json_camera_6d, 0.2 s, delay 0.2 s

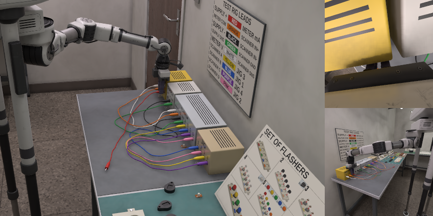R -7 -84 2053, -6 88 47, 26 47 -85, 10. Base. Camera 946, 5 -88 -47
{"arm": {"position": [-0.007, -0.084, 2.053], "rotation": [0.964, -0.068, 0.256, 0.258, 0.466, -0.846], "gripper": 0.010}, "base": [0.000, 0.000, 0.000]}

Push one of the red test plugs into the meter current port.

{"arm": {"position": [0.002, -0.085, 2.056], "rotation": [0.965, -0.089, 0.247, 0.259, 0.469, -0.845], "gripper": 0.000}, "base": [0.000, 0.000, 0.000]}
